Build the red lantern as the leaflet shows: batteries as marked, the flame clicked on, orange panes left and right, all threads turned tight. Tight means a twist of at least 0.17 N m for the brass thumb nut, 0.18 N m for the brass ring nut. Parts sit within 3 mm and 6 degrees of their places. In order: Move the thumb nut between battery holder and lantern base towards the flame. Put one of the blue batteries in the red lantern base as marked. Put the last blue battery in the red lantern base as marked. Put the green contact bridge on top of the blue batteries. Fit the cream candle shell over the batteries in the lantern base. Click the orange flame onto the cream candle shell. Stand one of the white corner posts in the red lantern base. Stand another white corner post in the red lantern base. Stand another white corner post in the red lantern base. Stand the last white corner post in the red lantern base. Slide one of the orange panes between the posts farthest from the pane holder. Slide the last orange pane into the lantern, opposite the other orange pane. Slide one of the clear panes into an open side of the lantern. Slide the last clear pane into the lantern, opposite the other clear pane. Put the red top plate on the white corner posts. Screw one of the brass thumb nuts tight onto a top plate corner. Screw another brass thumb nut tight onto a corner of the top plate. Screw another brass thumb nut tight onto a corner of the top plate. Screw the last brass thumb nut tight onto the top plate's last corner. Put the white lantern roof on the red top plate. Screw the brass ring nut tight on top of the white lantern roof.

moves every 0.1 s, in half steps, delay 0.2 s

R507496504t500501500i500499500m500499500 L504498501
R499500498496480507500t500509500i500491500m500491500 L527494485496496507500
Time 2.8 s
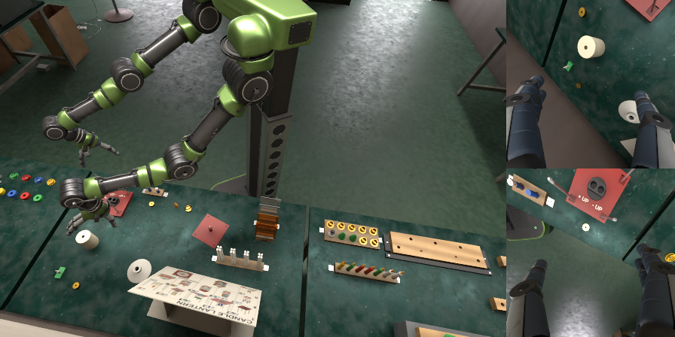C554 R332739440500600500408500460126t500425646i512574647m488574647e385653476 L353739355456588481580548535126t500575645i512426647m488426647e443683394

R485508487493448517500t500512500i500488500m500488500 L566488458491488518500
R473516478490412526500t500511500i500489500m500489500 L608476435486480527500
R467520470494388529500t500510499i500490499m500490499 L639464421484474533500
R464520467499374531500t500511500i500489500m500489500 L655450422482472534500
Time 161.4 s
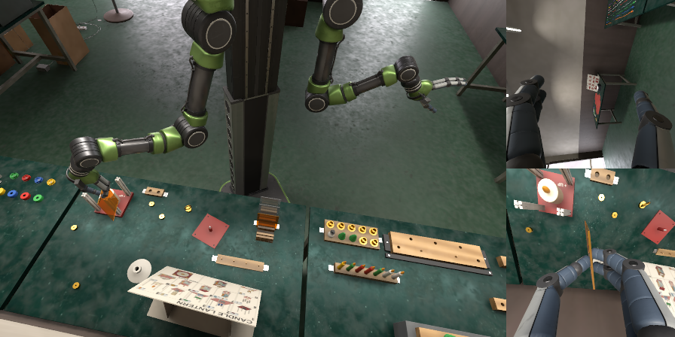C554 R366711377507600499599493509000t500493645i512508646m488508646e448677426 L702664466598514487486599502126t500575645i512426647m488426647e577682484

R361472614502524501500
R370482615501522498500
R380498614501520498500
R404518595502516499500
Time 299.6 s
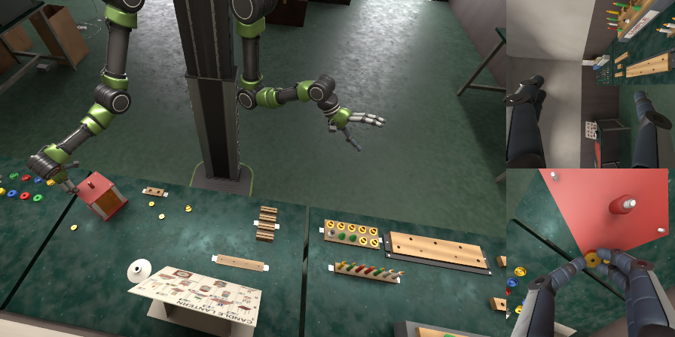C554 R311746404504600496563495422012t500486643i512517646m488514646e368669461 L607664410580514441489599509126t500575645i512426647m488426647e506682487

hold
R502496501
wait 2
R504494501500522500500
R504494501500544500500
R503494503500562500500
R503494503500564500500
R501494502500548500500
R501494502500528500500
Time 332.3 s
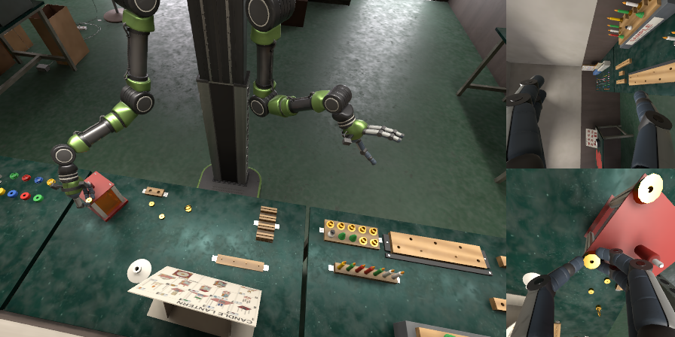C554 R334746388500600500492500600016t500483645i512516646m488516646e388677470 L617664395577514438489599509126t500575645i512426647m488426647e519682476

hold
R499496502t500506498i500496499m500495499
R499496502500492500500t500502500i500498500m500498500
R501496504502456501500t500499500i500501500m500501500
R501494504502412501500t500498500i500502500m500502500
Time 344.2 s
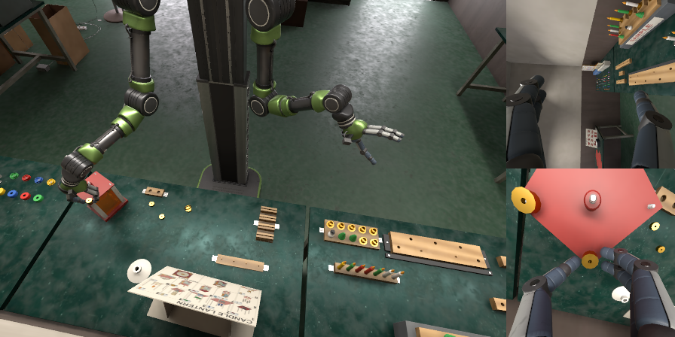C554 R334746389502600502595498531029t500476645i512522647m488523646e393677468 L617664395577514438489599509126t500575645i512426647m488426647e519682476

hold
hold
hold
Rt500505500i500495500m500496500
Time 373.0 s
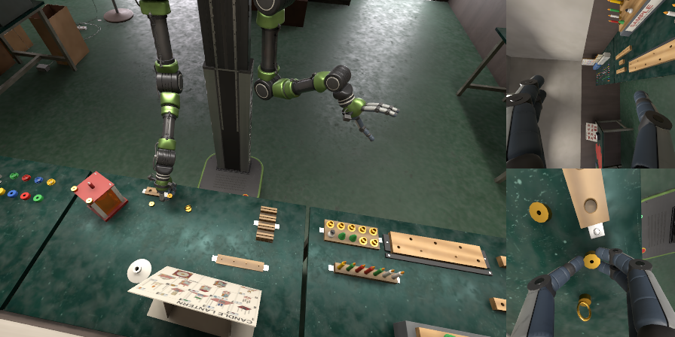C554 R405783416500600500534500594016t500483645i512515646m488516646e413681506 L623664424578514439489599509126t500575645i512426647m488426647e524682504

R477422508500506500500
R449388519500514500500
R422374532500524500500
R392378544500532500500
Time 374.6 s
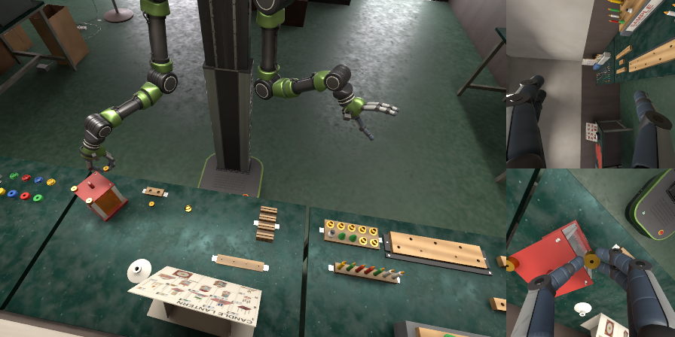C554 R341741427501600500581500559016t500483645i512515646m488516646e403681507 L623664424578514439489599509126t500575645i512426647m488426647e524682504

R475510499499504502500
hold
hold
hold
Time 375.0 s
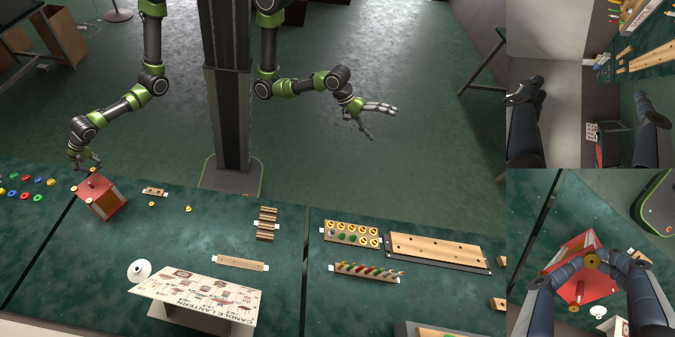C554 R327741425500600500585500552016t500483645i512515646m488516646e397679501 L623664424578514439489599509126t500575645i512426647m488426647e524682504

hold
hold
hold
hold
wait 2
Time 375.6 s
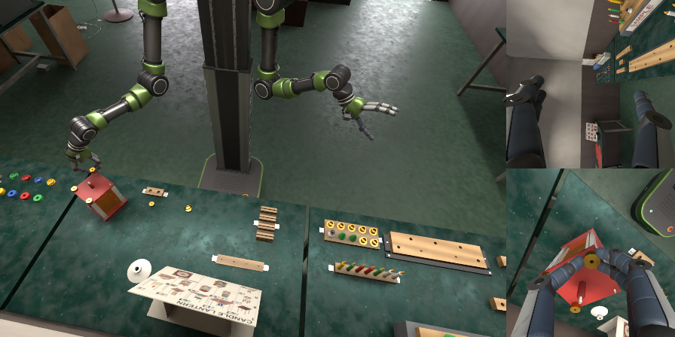C554 R326741425500600500586500552016t500483645i512515646m488516646e396679501 L623664424578514439489599509126t500575645i512426647m488426647e524682504

hold
R500502500
R500506500
R501510498
R502512501
R502512501
R501512502
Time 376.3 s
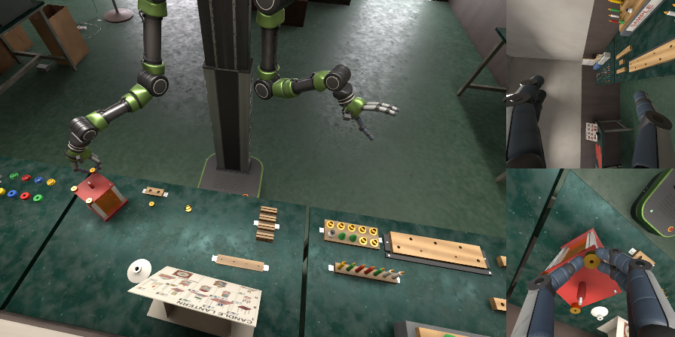C554 R326742425500600500586500552016t500483645i512515646m488516646e396678500 L623664424578514439489599509126t500575645i512426647m488426647e524682504

R499512502
R499512502
hold
hold
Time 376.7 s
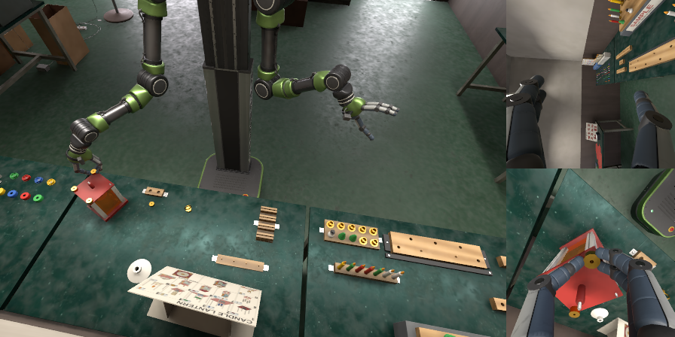C554 R326744425500600500585500552016t500483645i512515646m488516646e396678500 L623664424578514439489599509126t500575645i512426647m488426647e524682504

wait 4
R501500504
hold
hold
R501500504501540498500t500509497i500494498m500494498
R501498504501578498500
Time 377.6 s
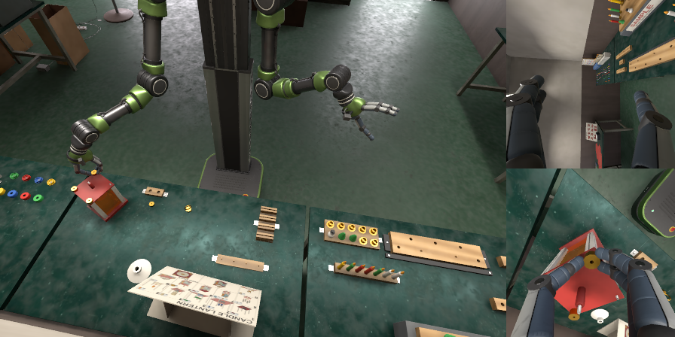C554 R326745425499600500586500552016t500483645i512515646m488516646e396678500 L623664424578514439489599509126t500575645i512426647m488426647e524682504

R501498504501610498500
R501498504500624500500
R501498504501628502500
R501498504501630502500
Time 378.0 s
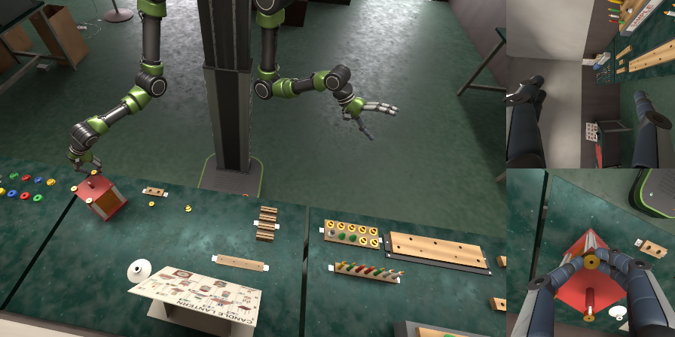C554 R326745425501600500597499524016t500482645i512515646m488516646e395677497 L623664424578514439489599509126t500575645i512426647m488426647e524682504

R501498504501630502500
R501498504501630502500
R501498504502630501500
R501498504502630501500
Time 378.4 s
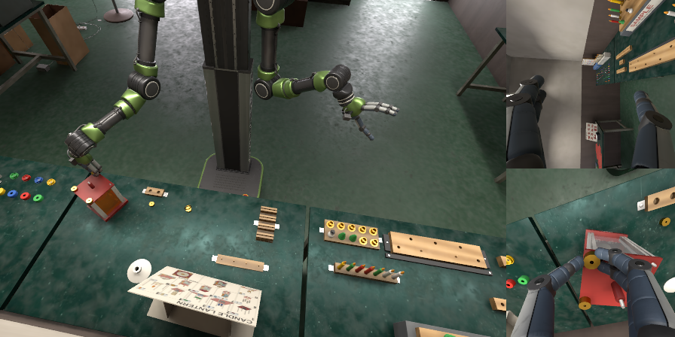C554 R326745425501600499593499463016t500483645i512515646m488516646e390673488 L623664424578514439489599509126t500575645i512426647m488426647e524682504

R501498504502630499500
R501498504502628499500
R501498502502628499500
R501496502502628499500
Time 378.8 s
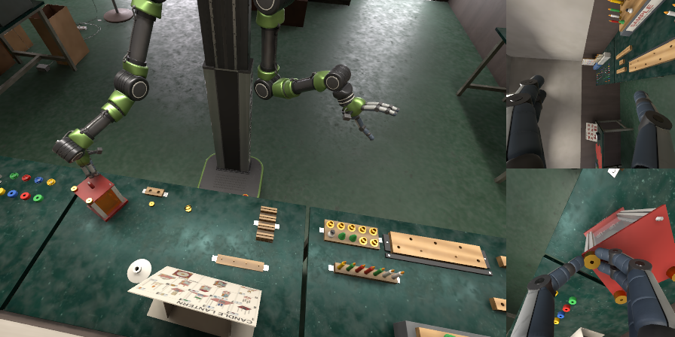C554 R326746425500600499539499408016t500483645i512515646m488517646e382665477 L623664424578514439489599509126t500575645i512426647m488426647e524682504

R501496502502628499500
R501498502501630498500
R501498502500630500500
R501498502500630500500
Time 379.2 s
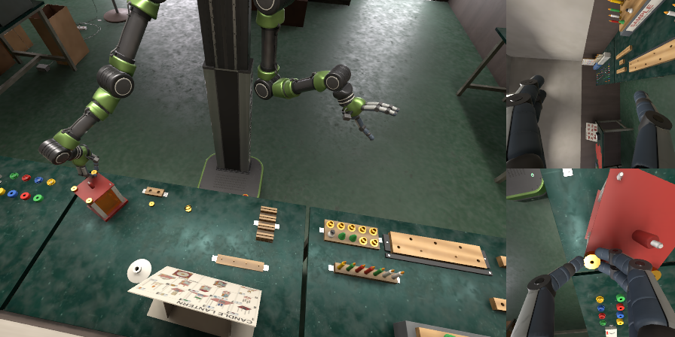C554 R327745425500600500470500404016t500483645i512515646m488517646e372656470 L623664424578514439489599509126t500575645i512426647m488426647e524682504

R501496502500630500500
R499498502499630498500
R499498502499630498500
R499498502498630499500
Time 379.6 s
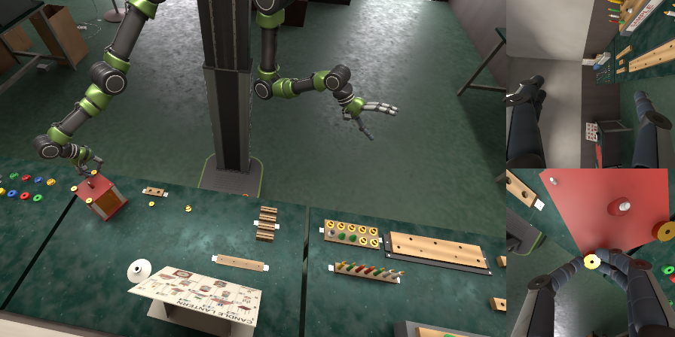C554 R327745425499600500416499446016t500483645i512515646m488517646e367654473 L623664424578514439489599509126t500575645i512426647m488426647e524682504

R499498502498630499500
R499498502498630499500
R498498501498630499500
R498498501498630501500
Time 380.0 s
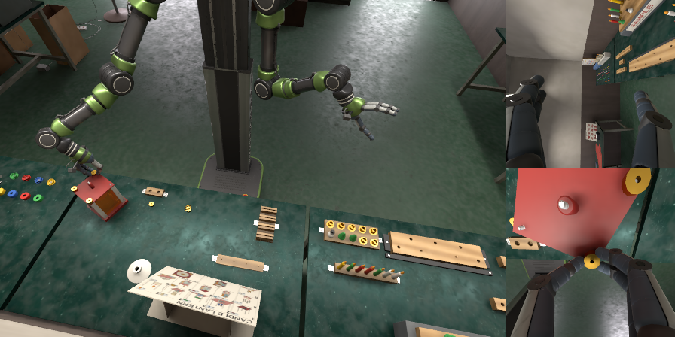C554 R327745425500600501401500514016t500483645i512515646m488516646e370662482 L623664424578514439489599509126t500575645i512426647m488426647e524682504

R497498503498630501500
R499498504498630501500
R499498504498630501500
R499498504497624503500
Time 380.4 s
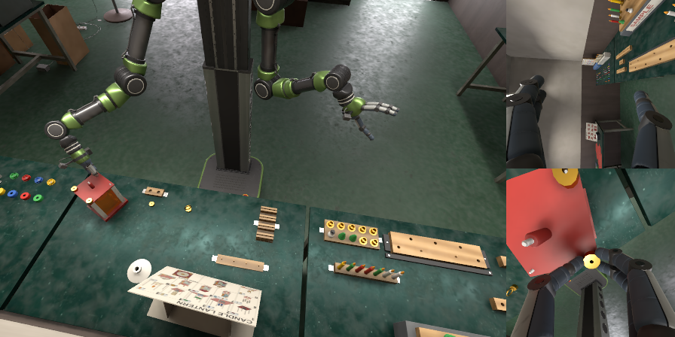C554 R327746425501600501433499574016t500483645i512515646m488516646e379671492 L623664424578514439489599509126t500575645i512426647m488426647e524682504

R499498504497592503500
hold
hold
hold
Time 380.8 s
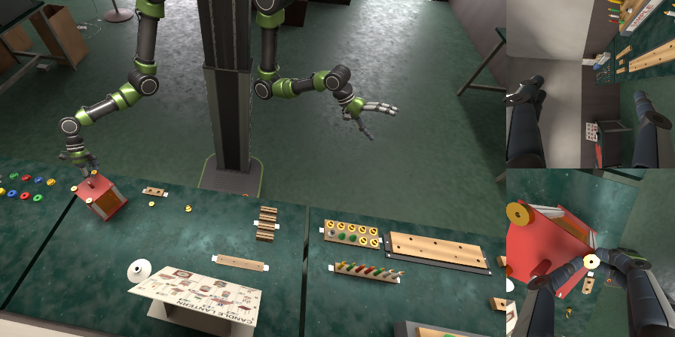C554 R326745425501600501492499600016t500482645i512515646m488516646e388676499 L623664424578514439489599509126t500575645i512426647m488426647e524682504

hold
hold
Rt500507498i500496499m500496499
R501498504501492502500t500502500i500499500m500499500
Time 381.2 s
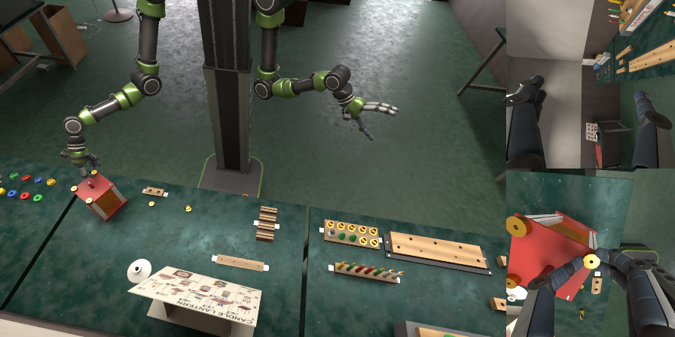C554 R326745425501600500502500600016t500482645i512515646m488516646e390677500 L623664424578514439489599509126t500575645i512426647m488426647e524682504

R501496504501454502500t500499500i500501500m500501500
R501494504501412502500t500498500i500502500m500502500
R501494504499378502500t500497500i500504500m500504500
R499494502498362499500t500497499i500504500m500504500
R499496502498356499500
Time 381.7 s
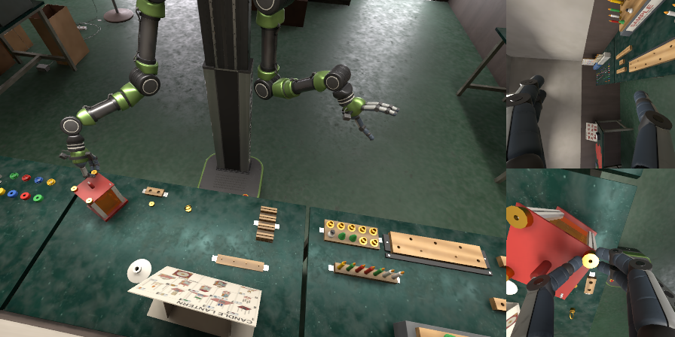C554 R327745425500600501484499599019t500480646i512516646m488517646e388676498 L623664424578514439489599509126t500575645i512426647m488426647e524682504

R500494500499354498500
R502494501499352498500i500502500m500501500
R502494501499352498500i500502500m500502500
R501494502501352498500i500502500
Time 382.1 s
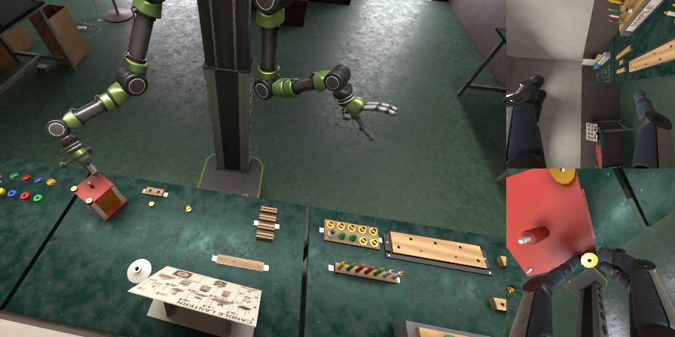C554 R327745425499600501420499560026t500477645i512520646m488520646e377669490 L623664424578514439489599509126t500575645i512426647m488426647e524682504

R501494502501352498500i500502500
R503494503502352499500m500501500
R503494503502352499500m500501500
R503496503502352499500m500500501
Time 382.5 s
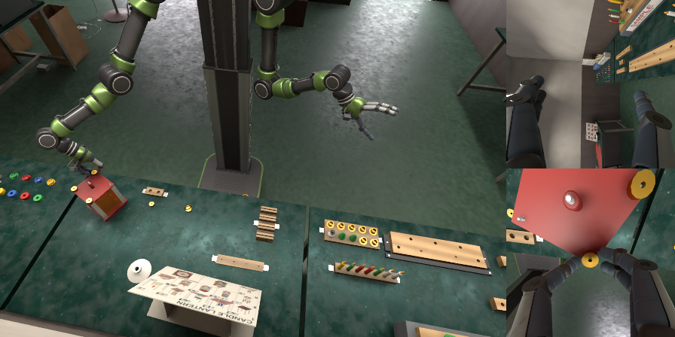C554 R326745425499600499401499484028t500477645i512522646m488522646e369659479 L623664424578514439489599509126t500575645i512426647m488426647e524682504

R501496504502352501500
R499496504502352501500
R499496504501352502500
R499496502501352502500
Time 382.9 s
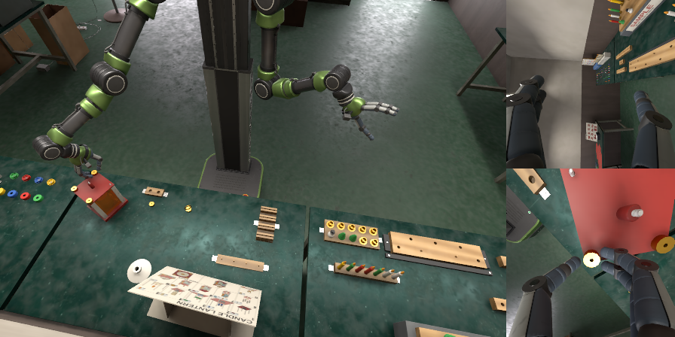C554 R326745425501600499443499418029t500477645i512522646m488523647e369654471 L623664424578514439489599509126t500575645i512426647m488426647e524682504

R499498502501352502500
R499496502501352502500
R499498502501352504500
R499498504501352504500
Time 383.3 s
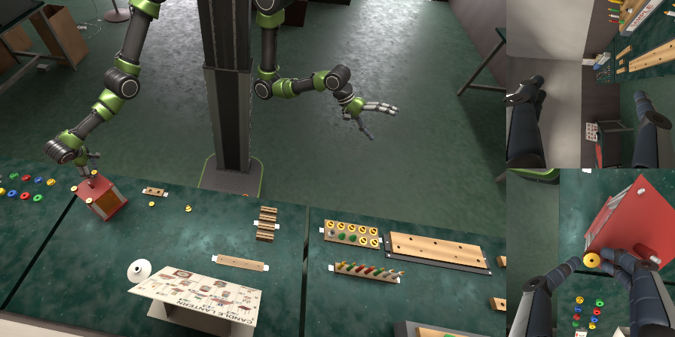C554 R326745425501600499519499402028t500477645i512522646m488522647e378662474 L623664424578514439489599509126t500575645i512426647m488426647e524682504

R499498502499352504500
R499498502499352504500
R499498502497352503500
R498498501497352503500
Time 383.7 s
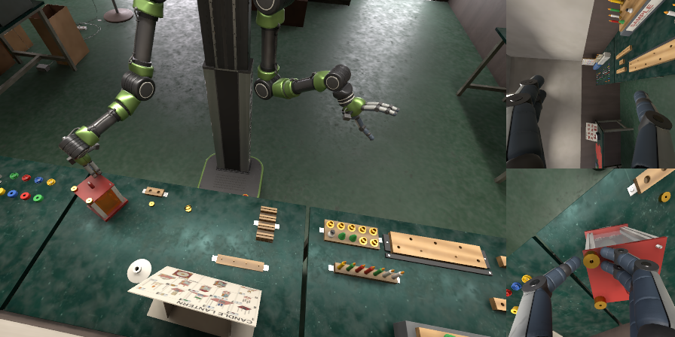C554 R326745425502600500584498445028t500477645i512523646m488522647e388672485 L623664424578514439489599509126t500575645i512426647m488426647e524682504

R498498499497360503500
R496500499496396505500
R496504499
hold
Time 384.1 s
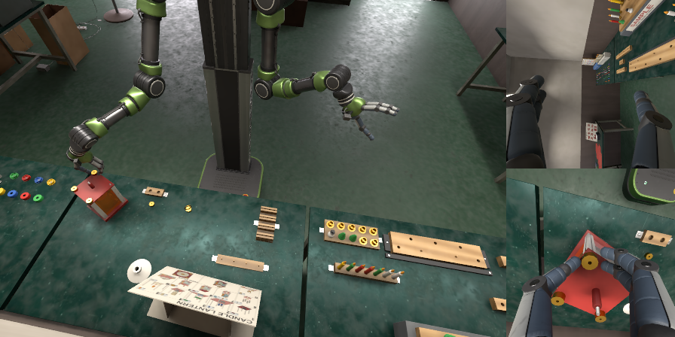C554 R327745426502600502598497522028t500477645i512523646m488522647e395677496 L623664425578514439489599509126t500575645i512426647m488426647e524682504

hold
hold
hold
R499500502498500499500
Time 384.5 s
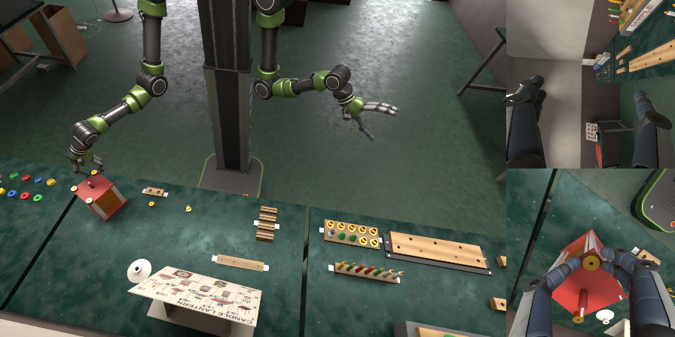C554 R326746425500600501589500546028t500477645i512523646m488522647e396678499 L623664424578514439489599509126t500575645i512426647m488426647e524682504

hold
hold
Rm500501499
hold
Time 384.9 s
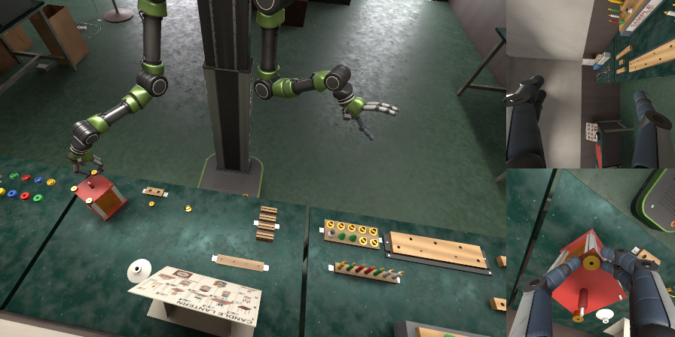C554 R326746425500600500589500546028t500477645i512523646m488522647e396678499 L623664424578514439489599509126t500575645i512426647m488426647e524682504

hold
R500496500t500504500i500495500m500496500
R501494498m500497501
hold
R500496500500508500500t500504500i500495500m500496500
R501496502500540500500t500504500i500495500m500495500
R501498504500576500500i500495500m500495500
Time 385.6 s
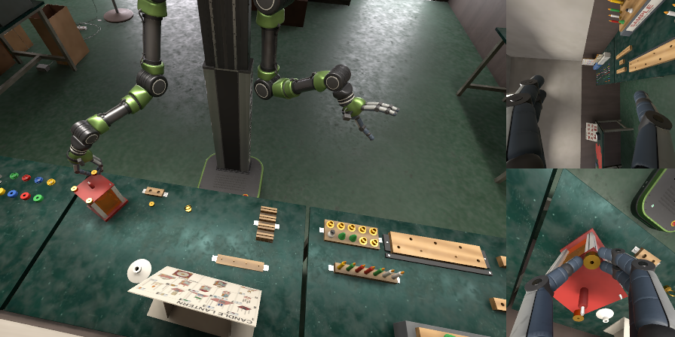C554 R326746425500600500589500546022t500480645i512519646m488520646e396678499 L623664424578514439489599509126t500575645i512426647m488426647e524682504

R499498504500606500500t500500501i500499500m500499500
R499498504499620502500t500504499i500498499m500499499
R499496502501626502500t500507497i500497498m500496498
R499496504501628502500t500509496i500495498m500495498
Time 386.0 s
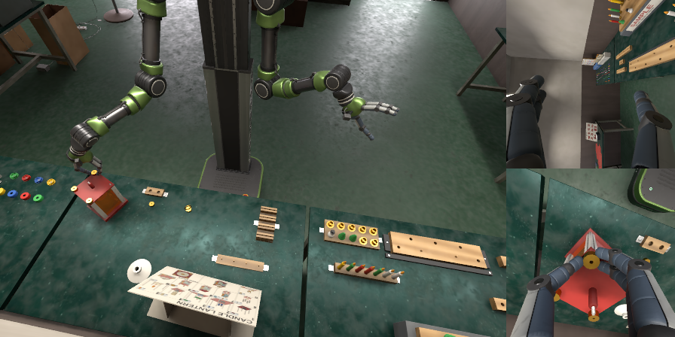C554 R326745425501600500597499524018t500481646i512515647m488517647e395677496 L623664425578514439489599509126t500575645i512426647m488426647e524682504

R499496504502630501500i500495498m500495498
R499496504502630501500t500509497i500494498m500494498
R501496504502630501500
R501494504502630501500
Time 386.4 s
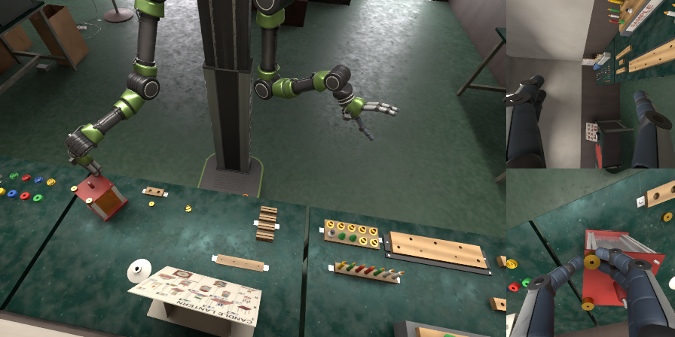C554 R326746425501600499587499450016t500483645i512515646m488517646e390673487 L623664424578514439489599509126t500575645i512426647m488426647e524682504

R501494504502630501500
R501494502502630499500
R501494502502630499500
R501494502501630498500
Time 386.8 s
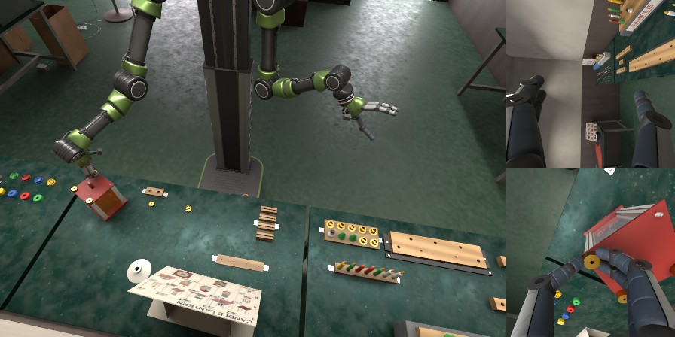C554 R326746425499600499534499406016t500483645i512515646m488517646e381665476 L623664424578514439489599509126t500575645i512426647m488426647e524682504

R503494503501630498500
R501494502501630498500
R501496502499630498500
R501496502499630498500
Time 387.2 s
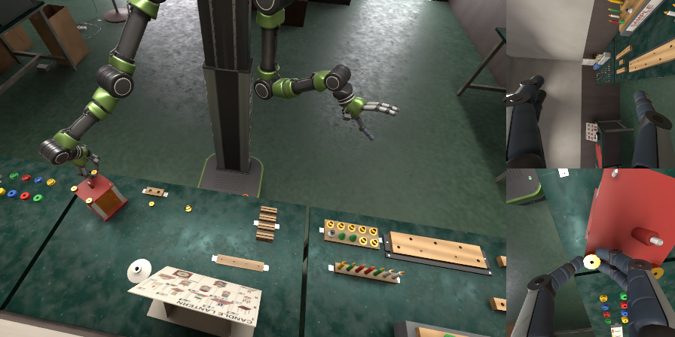C554 R327746425499600500465499406016t500483645i512515646m488517646e372656471 L623664424578514439489599509126t500575645i512426647m488426647e524682504

R501494502499630498500
R501494502499630498500
R501496502497630497500
R502496501497630497500
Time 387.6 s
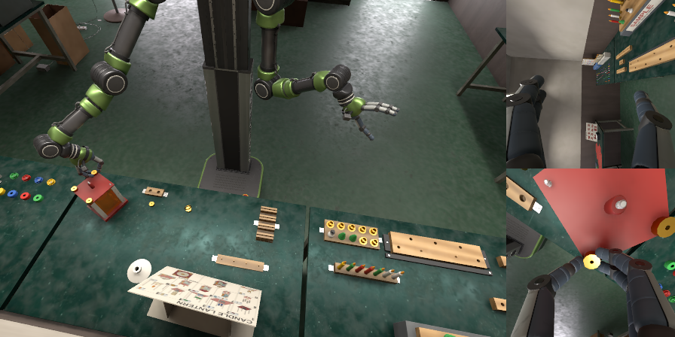C554 R327746425498600501413499451016t500483645i512515646m488517646e367655473 L623664424578514439489599509126t500575645i512426647m488426647e524682504

R502496501497630497500
R502496501496630499500
R502496501496630499500
R500494500496630499500
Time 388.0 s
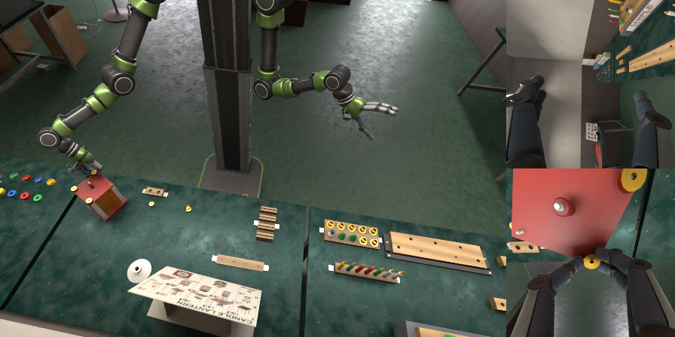C554 R327746425499600501401499510016t500483645i512515646m488516646e371663483 L623664424578514439489599509126t500575645i512426647m488426647e524682504

R499494502496630499500
R499496502498630501500
R499496502498630501500
R499496502496624501500
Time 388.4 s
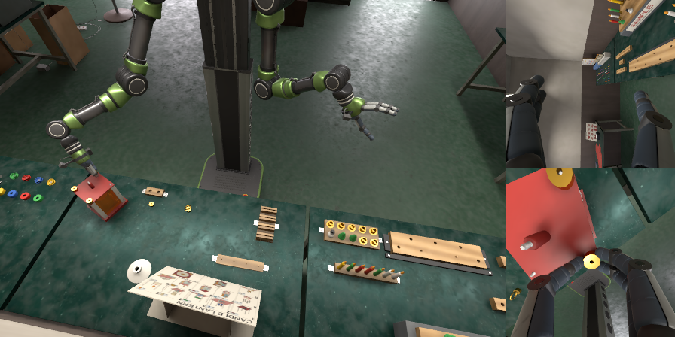C554 R327746425500600502437499578016t500483645i512515646m488516646e380671492 L623664424578514439489599509126t500575645i512426647m488426647e524682504

R499496502496592501500
R499496502495554503500
hold
R501496502
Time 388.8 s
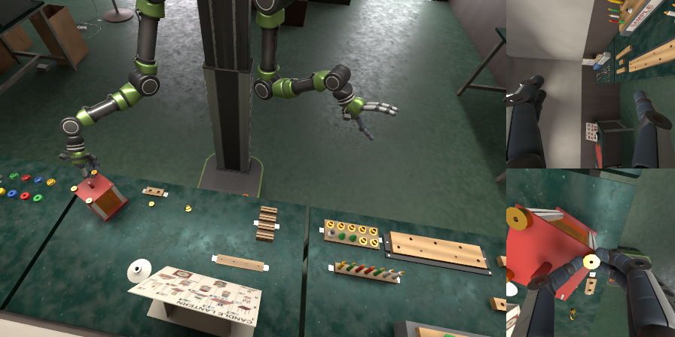C554 R326746425501600501498499600016t500483645i512515646m488516646e389676499 L623664424578514439489599509126t500575645i512426647m488426647e524682504

hold
hold
Rt500507498i500496499m500496499
R501496502500492500500t500502500i500499500m500499500
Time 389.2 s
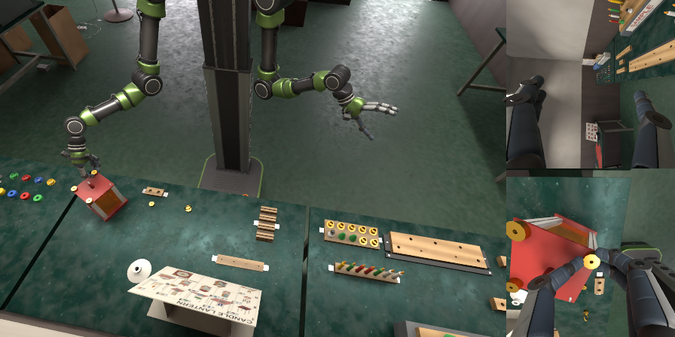C554 R326746425500600500508500600016t500483645i512515646m488516646e391677500 L623664424578514439489599509126t500575645i512426647m488426647e524682504

R501494502500454500500t500499500i500501500m500501500
R501494502500412500500t500498500i500502500m500502500
R501494502500378500500t500497500i500503500m500504500
R501496502498360499500t500497500i500504500m500505500
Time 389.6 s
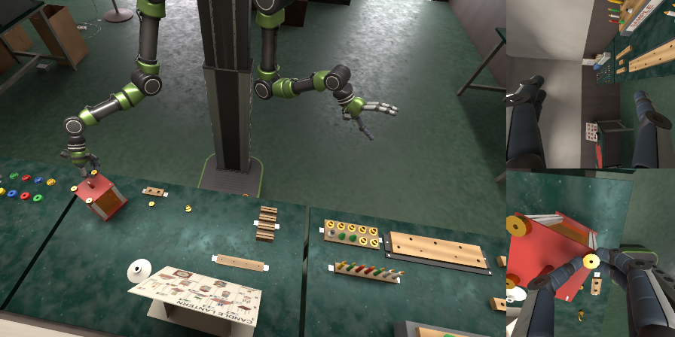C554 R326745425500600501496499600018t500481646i512516647m488517646e390677500 L623664424578514439489599509126t500575645i512426647m488426647e524682504

R501496502499354498500t500497500m500503500
R501496502499352498500i500504500m500502500
R504496501501352498500m500501500
R504496501501352498500m500501500
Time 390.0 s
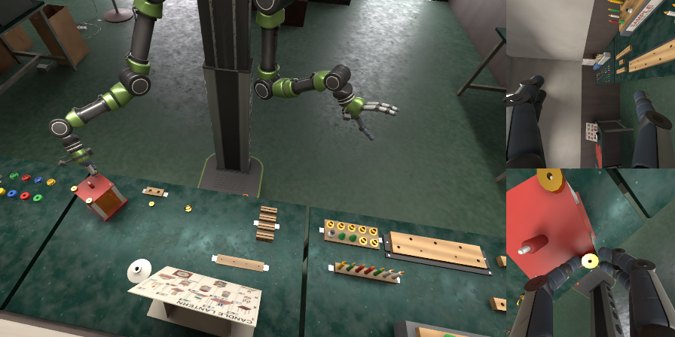C554 R326745425499600500430499571026t500477646i512520647m488521646e381672493 L623664424578514439489599509126t500575645i512426647m488426647e524682504

R503494503501352496500m500501500
R503494503503350497500
R503494503503350497500
R503494505502350499500
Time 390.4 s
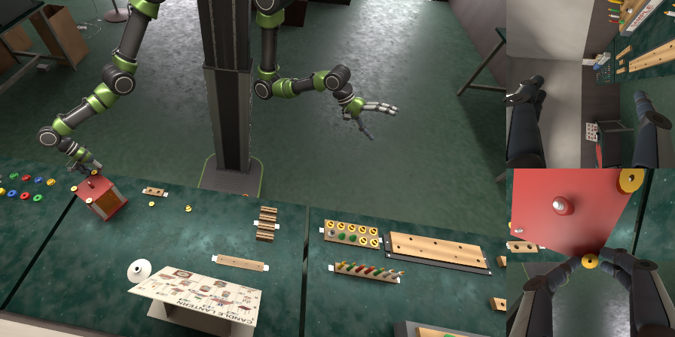C554 R326746425498600499400498508028t500476646i512522647m488522646e370662482 L623664424578514439489599509126t500575645i512426647m488426647e524682504

R503494505502350499500
R503496505502350501500
R503496503502352501500
R501496502501352502500
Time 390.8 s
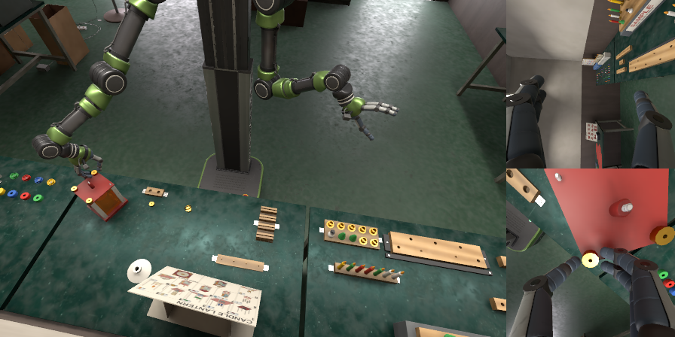C554 R326745425500600499433499426028t500476646i512522647m488522646e367654472 L623664424578514439489599509126t500575645i512426647m488426647e524682504

R501498502503350503500
R499498504503350503500
R499498504503350503500
R499498504501350502500
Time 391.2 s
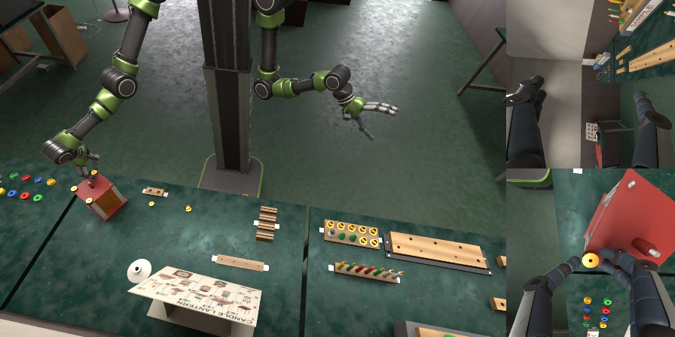C554 R326745425501600499507499400028t500476646i512522647m488522646e375659472 L623664424578514439489599509126t500575645i512426647m488426647e524682504

R499498504501350504500
R499498502499350504500
R499498502499350504500
R499498502499350504500
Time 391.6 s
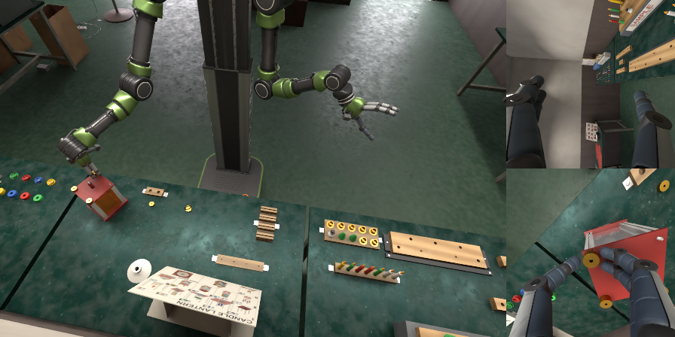C554 R326745425502600500570499429028t500476646i512522647m488522646e386669482 L623664424578514439489599509126t500575645i512426647m488426647e524682504

R499500502497352503500
R498498499497360503500
R496498499496396505500
hold
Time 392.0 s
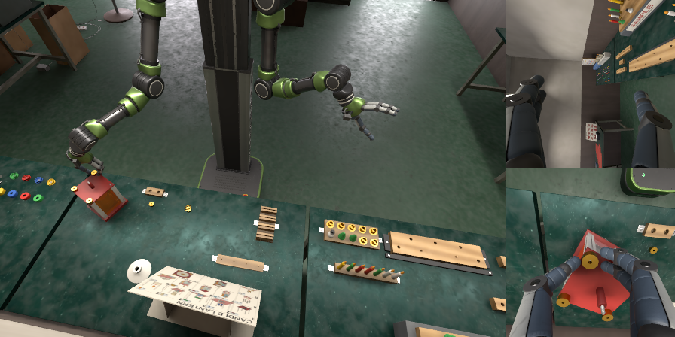C554 R327745425502600502599498512028t500476646i512522647m488522646e394676494 L623664424578514439489599509126t500575645i512426647m488426647e524682504

R498496499495474503500
hold
hold
R499498502
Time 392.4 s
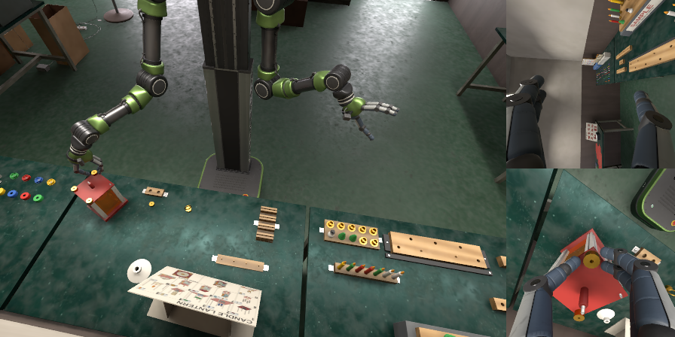C554 R326745425500600500589500546028t500476646i512522647m488522646e396678499 L623664424578514439489599509126t500575645i512426647m488426647e524682504

hold
Rt500504500i500496500m500497500
R499500502t500506500i500495500m500495500
Ri500495500
Rt500506500i500494500m500495500
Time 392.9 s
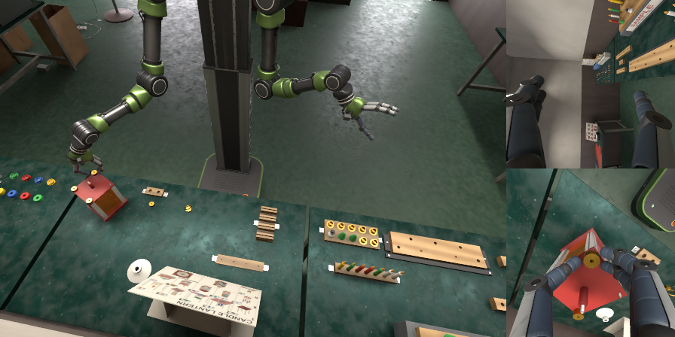C554 R326745425500600500589500546026t500478646i512521647m488521646e396678499 L623664424578514439489599509126t500575645i512426647m488426647e524682504

Rt500506500i500494500m500495500
Rt500501500i500497500m500501500
Rt500504498i500497499m500498499
Rt500507496i500495497m500495498
Rt500510496i500493497m500493498
hold
